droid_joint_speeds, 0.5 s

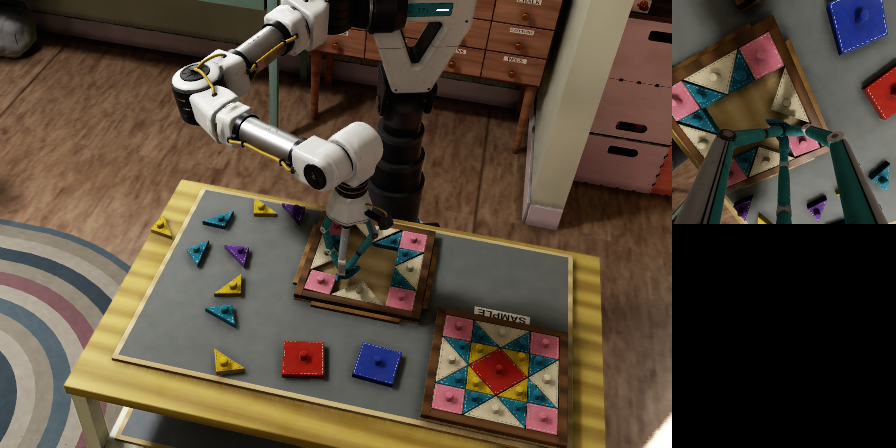R joints 84 51 -74 94 -97 98 -63, 554 -232 882, 0 -1 -100, 24 -97 1, 4, tips 0 -9 199, 6 5 200, -7 4 200. Torso joints 288. Base. Camera 1579 -434 1992, -71 13 -69, 13 99 5

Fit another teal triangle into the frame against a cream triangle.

[-0.01, 0.00, 0.00, 0.00, 0.00, -0.01, -0.01, 0.94, 0.000, 0.000, 0.000, 0.000, 0.000, 0.000, 0.000, 0.000, 0.000, 0.000, 0.000, 0.000, 0.000]
